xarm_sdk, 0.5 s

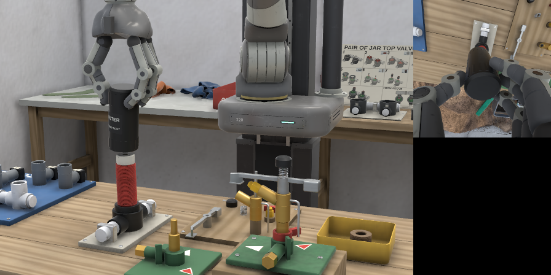R 591 -132 284, 0 0 -100, -9 100 0, 52, tips 0 -39 175, 30 20 177, 0 37 178, -30 23 178. Camera 1680 459 456, -91 -35 -21, -36 93 -1
arm.set_servo_cartesian([591.3, -131.9, 284.0, 179.8, 0.2, -174.9])
arm.set_gripper_position(292)
arm.move_thumb(0.0, -38.8, 175.3)
arm.move_index(30.3, 20.1, 177.4)
arm.move_middle(0.0, 36.8, 177.6)
arm.move_ring(-30.3, 23.2, 177.9)

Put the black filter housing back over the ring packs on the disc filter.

arm.set_servo_cartesian([589.1, -134.5, 283.1, 176.5, 4.2, -175.1])
arm.set_gripper_position(210)
arm.move_thumb(0.0, -14.8, 168.4)
arm.move_index(30.3, 8.5, 173.0)
arm.move_middle(0.0, 23.3, 174.7)
arm.move_ring(-30.3, 7.9, 173.0)
